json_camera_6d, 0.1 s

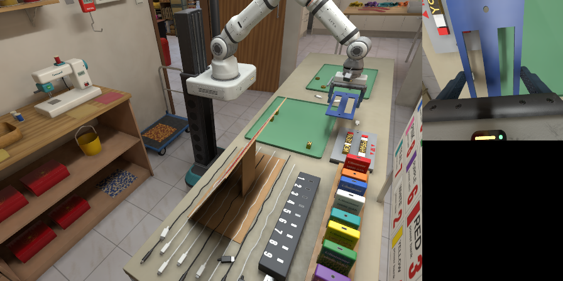R 565 -164 1006, 8 79 60, -85 -26 46, 100. Base. Camera 642, -9 -80 -59
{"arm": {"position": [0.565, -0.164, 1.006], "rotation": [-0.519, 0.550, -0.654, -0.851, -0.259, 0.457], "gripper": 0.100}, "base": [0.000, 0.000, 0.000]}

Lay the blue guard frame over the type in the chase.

{"arm": {"position": [0.564, -0.127, 0.961], "rotation": [-0.521, 0.546, -0.656, -0.850, -0.257, 0.460], "gripper": 0.091}, "base": [0.000, 0.000, 0.000]}
